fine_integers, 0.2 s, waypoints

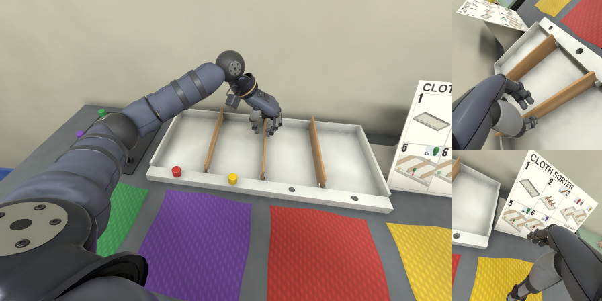R 527 -247 188, 0 0 -100, 100 0 0, 96, tips 15 -12 123, 21 106 124, 4 106 125, -13 107 122, -28 104 102. L 600 207 94, 8 3 -100, -41 91 0, 19, tips 15 -30 124, 24 -64 125, 7 -63 125, -10 -40 66, -21 -39 59. Base. Head 32 46. Camera 119 42 519, 59 37 -72, 53 -85 0
52716,-24662,18818,-22201,-22206,9,9600,1493,-1204,12306,2111,10564,12424,394,10632,12533,-1255,10668,12163,-2814,10436,10223,60030,20708,9364,-6416,29880,258,1856,1520,-2978,12439,2407,-6397,12514,658,-6272,12514,-971,-4003,6594,-2121,-3947,5946,0,0,0,5567,8021

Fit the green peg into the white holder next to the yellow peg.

52681,-24615,18862,-22209,-22212,6,9600,1492,-1200,12307,2112,10562,12425,393,10631,12533,-1256,10666,12164,-2814,10434,10224,56772,22916,9628,-7436,29830,207,1143,1518,-3429,12387,2355,-6147,12514,658,-6022,12464,-974,-4006,6570,-2096,-3951,5956,-2,0,1,5545,8019
